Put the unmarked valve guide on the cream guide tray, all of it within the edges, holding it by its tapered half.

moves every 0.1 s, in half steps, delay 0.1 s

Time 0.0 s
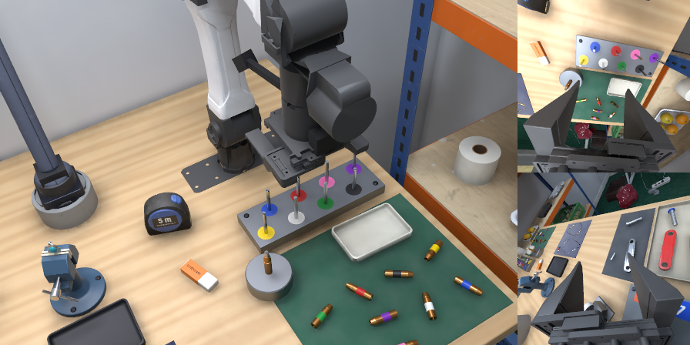C546 R361646296583542463447537424075 L500638390501600500588499548075

hold
L498502496497502497500
L495504493494502492500
L492508486486506482500
L489514479477508471500
L488520466464508461500
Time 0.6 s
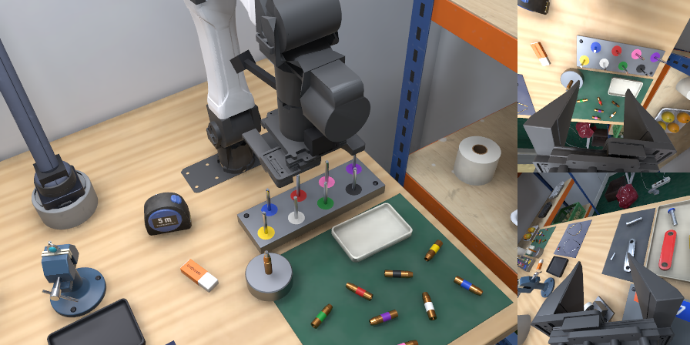C546 R361646296583542463447537424075 L499638390503600498589498546075

L485526454450508454494
L483526440434506452500
L479524426419504454490
L479522416412500462500
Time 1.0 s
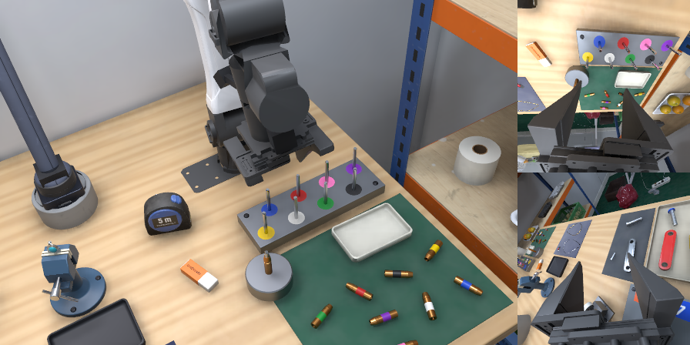C546 R361646296583542463447537424075 L494642388518596480592491539069

L477520407409498470491
L479522407413496481500
L483528409421494488500
L487526420435494496500
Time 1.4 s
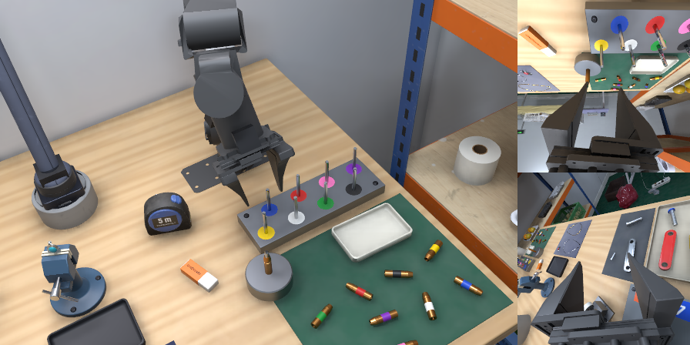C546 R361646296583542463447537424075 L488649382529580447593490537050

L495520433451494497500
L501506447465494500500
hold
hold
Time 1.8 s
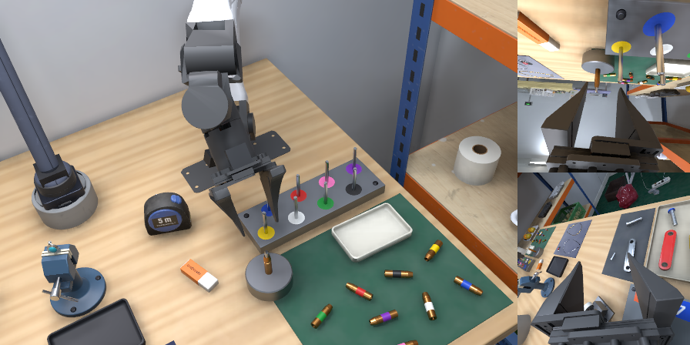C546 R361646296583542463447537424075 L486656375531566431592497539050

hold
L502494488
L503500488494498501500
L505504482492498501500
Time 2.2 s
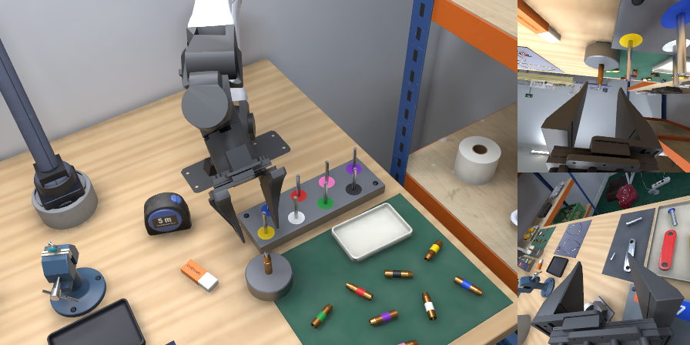C546 R361646296583542463447537424075 L486655372531562428592499540050

L507510471488498503500
L508514457485498505500
L508516448483500505500
L508512444
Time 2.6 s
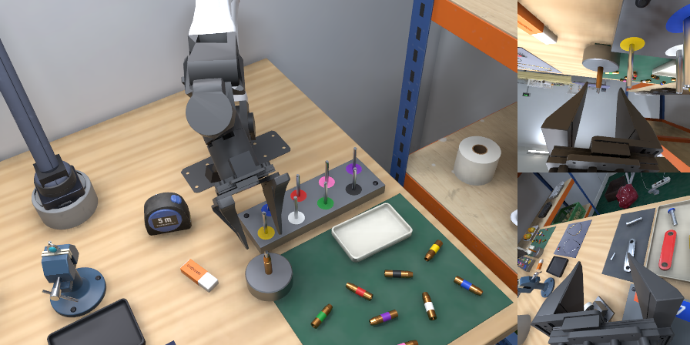C546 R361646296583542463447537424075 L488658370533561428591500541050

L506504447
L502496455486504502500
L501492467
hold
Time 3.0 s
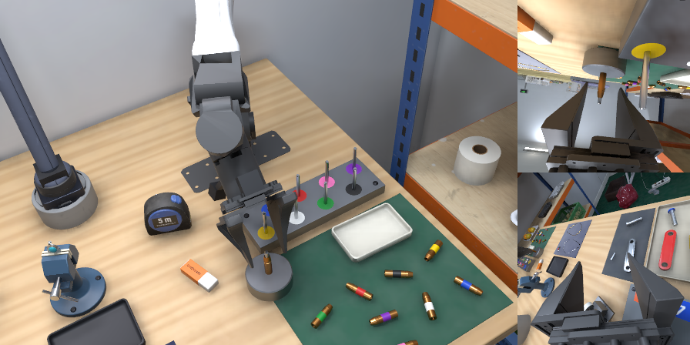C546 R361646296583542463447537424075 L489661365532559426591503542050

hold
hold
L499496494497502499460
L500498496497502499460
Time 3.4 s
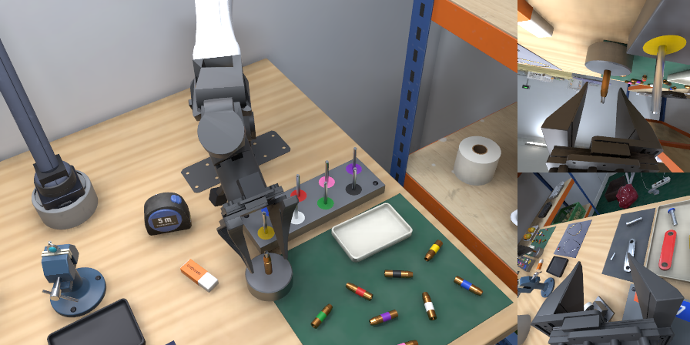C546 R361646296583542463447537424075 L489660362531557424591505541050

L498498496499502498463
hold
hold
hold
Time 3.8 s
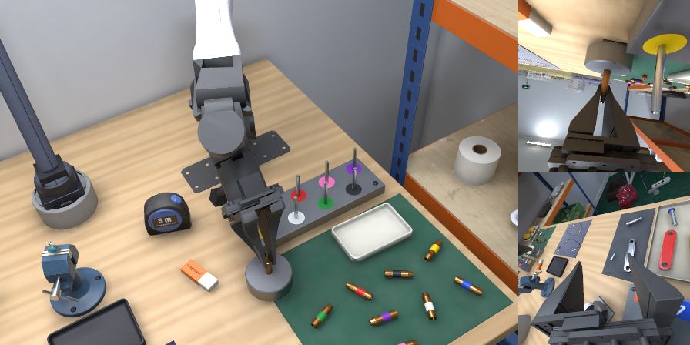C546 R361646296583542463447537424075 L489660362531557424591505541010

L500484496
L500468496
L499446498
L501428502
L503418503498496501500
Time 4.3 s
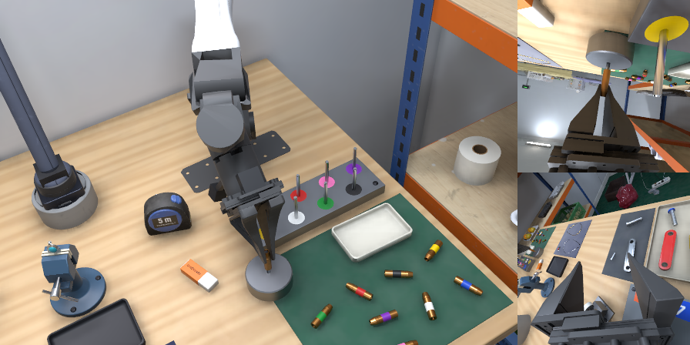C546 R361646296583542463447537424075 L489656362531557424591505541010

L511414504500488500500
L536422517500472500500
L566432532500452500500
L591460554504434500500
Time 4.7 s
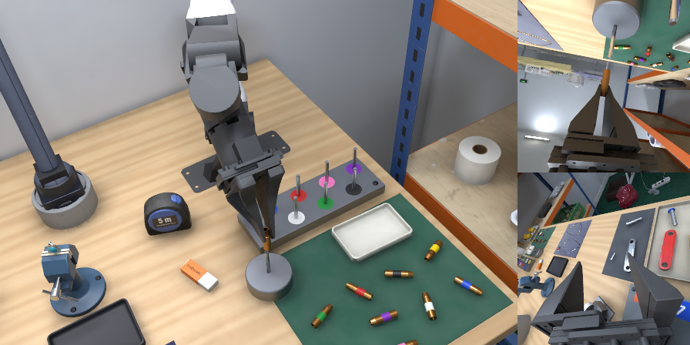C546 R361646296583542463447537424075 L491642361535554423589506545010

L602482565507422501500
L606498569508414503500
L606506569505412502500
L606510568503410501500
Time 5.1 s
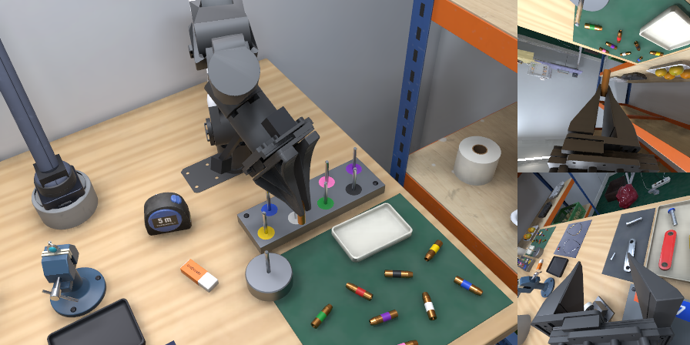C546 R361646296583542463447537424075 L505638368558556440569506572010

L602514565502410499500
L599520562500408500500
L599526562499408498500
L593544560497410497500
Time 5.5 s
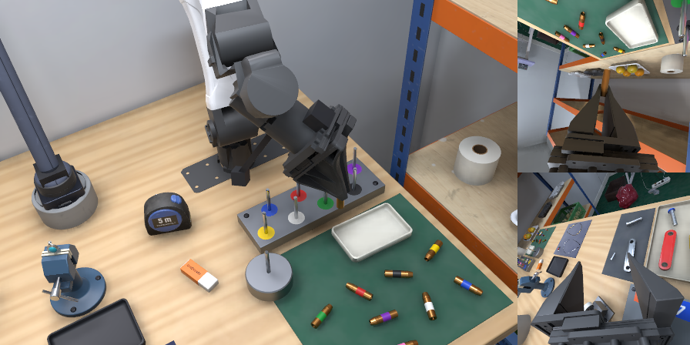C546 R361646296583542463447537424075 L520641376576558470534504594010

L588560558496414495500
L572574550496428495500
L553580538495444493500
L536570522492462492500
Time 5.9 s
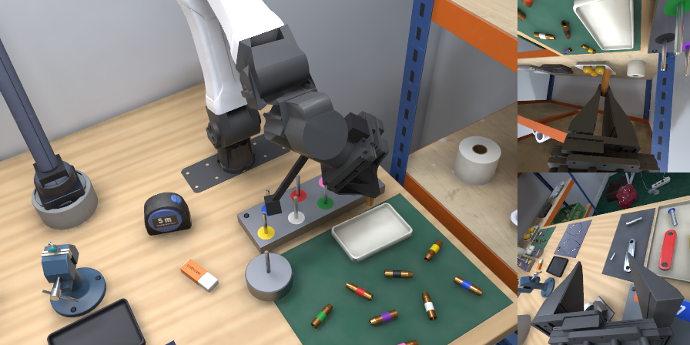C546 R361646296583542463447537424075 L532651384581559503496501600010

L523552508
L518528497
hold
hold
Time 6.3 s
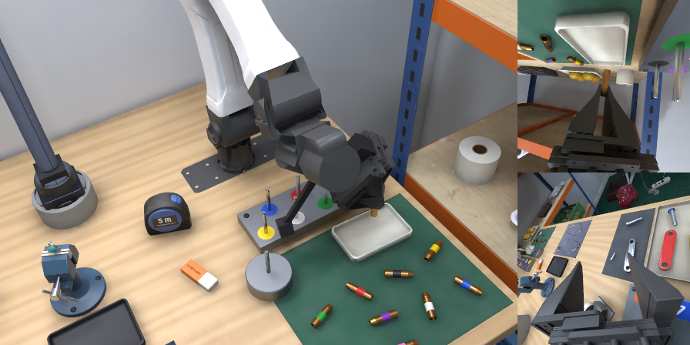C546 R361646296583542463447537424075 L534660387581558512485502599010

L508496494
hold
L508500499497496497500
L511506500496496500500
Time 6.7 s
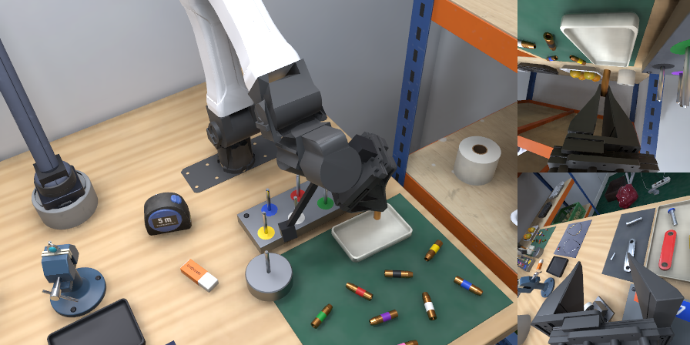C546 R361646296583542463447537424075 L535660386581557511484504599010

L516514502494494501500
L518524501492494501500
L517532499493496503500
L514534496491498504500
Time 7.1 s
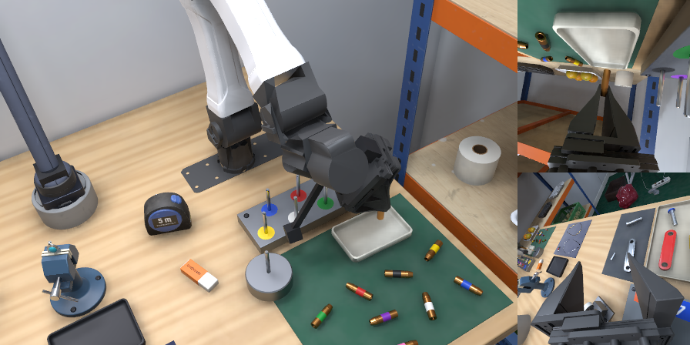C546 R361646296583542463447537424075 L537662388581558513481504598010

L511530491
L508522488
L505516487
L504510489
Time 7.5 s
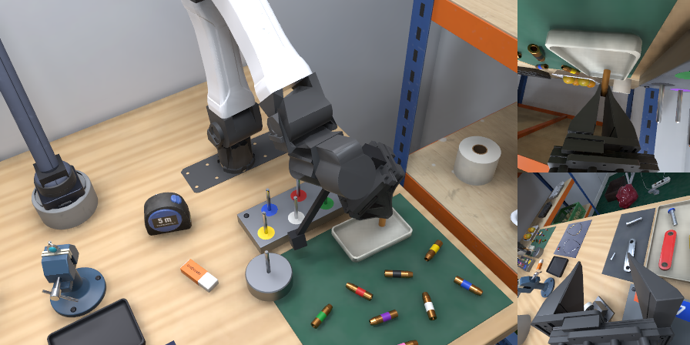C546 R361646296583542463447537424075 L538667388579559513479506598010

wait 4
L498504496498500501524
hold
L498502496
L499500498
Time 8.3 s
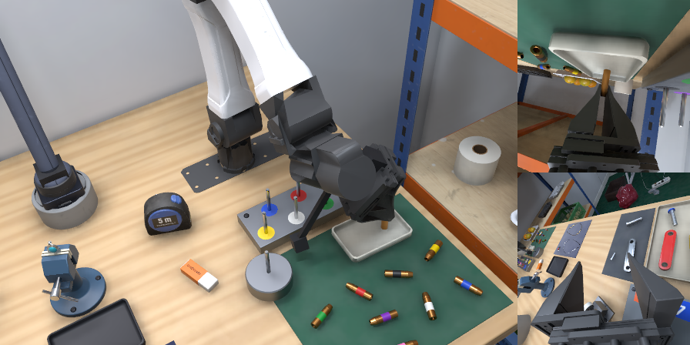C546 R361646296583542463447537424075 L539667387580558512480507598010

hold
L497498499
L497490497
L494478496
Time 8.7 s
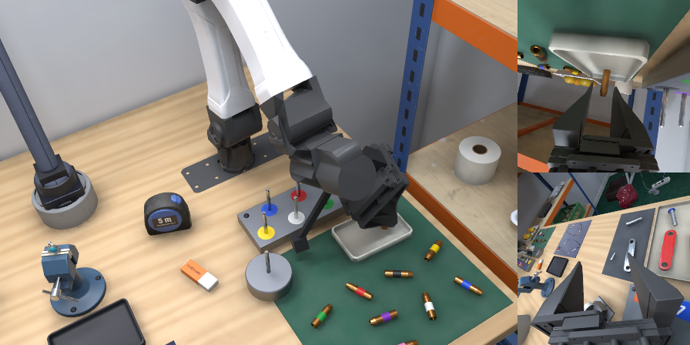C546 R361646296583542463447537424075 L539667387580558512480507598034

L489460496
L484446498499500503540
L475434502502500504540
L466428508504500505537
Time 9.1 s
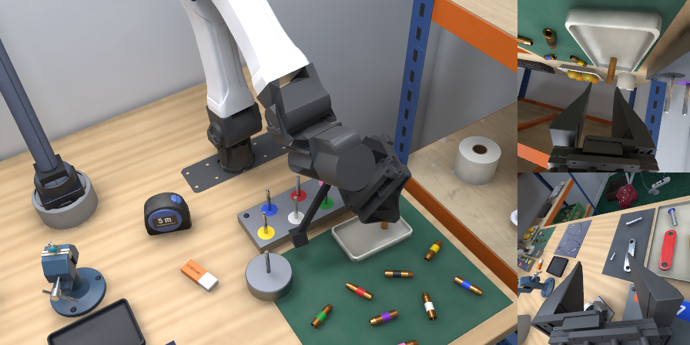C546 R361646296583542463447537424075 L538660385581558510481511598049

L458432514
L457440521
L458454523
L465466524
